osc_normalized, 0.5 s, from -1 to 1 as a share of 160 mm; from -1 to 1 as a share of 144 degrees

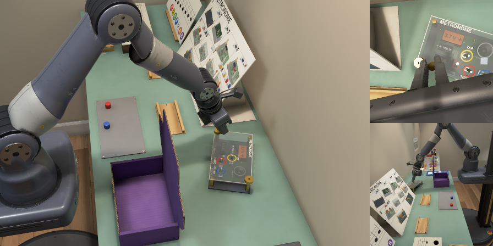R 613 133 106, 37 11 -92, 26 -97 -1, 14. Base. Camera 290 -728 1054, 16 68 -71, 98 -21 3

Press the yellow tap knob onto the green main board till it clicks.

[0.102, -0.433, -0.090, 0.003, 0.002, -0.057, 1.00, 0.000, 0.000, 0.000]
